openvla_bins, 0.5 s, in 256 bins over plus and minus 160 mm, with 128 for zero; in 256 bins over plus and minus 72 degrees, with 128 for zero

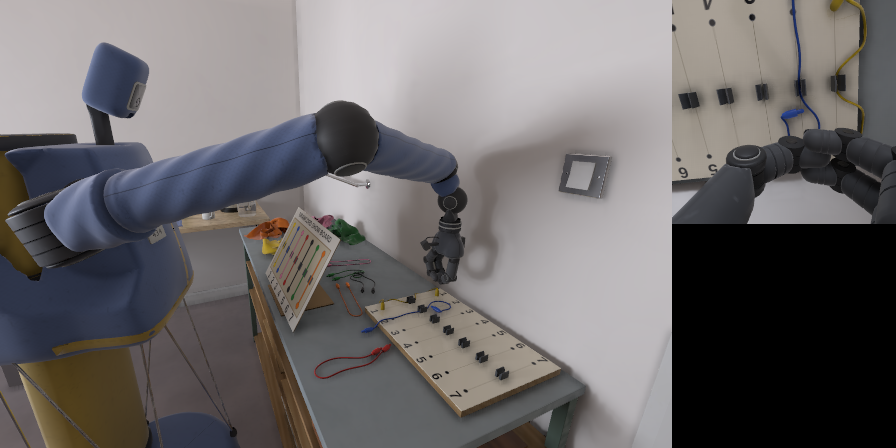R 321 187 939, 1 96 29, -21 -28 94, 0, tips 0 31 150, 15 26 148, -15 27 148. Base. Camera 566, -1 -96 -29

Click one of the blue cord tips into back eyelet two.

128 128 128 128 128 128 255 128 60 130 128 182 161 128 187 164 128 128 128
